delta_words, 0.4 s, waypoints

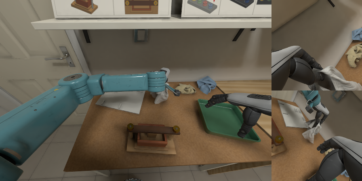R 311 290 169, 0 100 0, -30 0 95, 96, tips 15 -12 123, 21 105 124, 4 107 125. L 158 323 418, 19 89 41, -36 45 -82, 0, tips 15 -37 125, 22 -51 126, 5 -50 127. Base. Head 11 43. Camera 517, 0 68 73, 100 0 0

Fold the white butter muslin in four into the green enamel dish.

R right 0t500500500i500500500m500500500 L right 2 up 37 near 56 tipaway 3 cw 2 tipright 1t504467484i495524488m500512493 B500500500
